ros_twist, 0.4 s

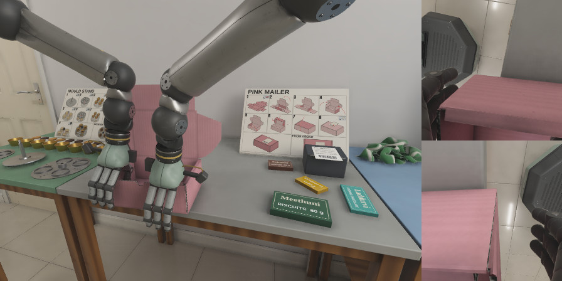R 457 -99 793, 7 16 -98, -98 -14 -10, 101, tips 0 -61 145, 23 58 147, 0 58 147, -23 58 146. L 453 64 806, -13 13 -98, 98 15 -11, 84, tips 0 52 145, 23 -50 147, 0 -50 147, -23 -50 147. Base. Camera 55 -365 1121, 90 32 -31, 33 -94 -2

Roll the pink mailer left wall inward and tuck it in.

right_twist: {linear: {x: 0.000, y: 0.001, z: 0.000}, angular: {x: 0.00, y: 0.00, z: 0.00}}
right_gripper: {position: 0.087}
right_thumb: {thumb_x: 0.000, thumb_y: 0.000, thumb_z: 0.000}
right_index: {index_x: 0.000, index_y: 0.000, index_z: 0.000}
right_middle: {middle_x: 0.000, middle_y: 0.000, middle_z: 0.000}
right_ring: {ring_x: 0.000, ring_y: 0.000, ring_z: 0.000}
left_twist: {linear: {x: -0.003, y: 0.020, z: -0.003}, angular: {x: 0.00, y: 0.00, z: 0.00}}
left_gripper: {position: 0.085}
left_thumb: {thumb_x: 0.000, thumb_y: 0.000, thumb_z: 0.000}
left_index: {index_x: 0.000, index_y: 0.000, index_z: 0.000}
left_middle: {middle_x: 0.000, middle_y: 0.000, middle_z: 0.000}
left_ring: {ring_x: 0.000, ring_y: 0.000, ring_z: 0.000}
cmd_vel: {linear: {x: 0.000, y: 0.000}, angular: {z: 0.000}}
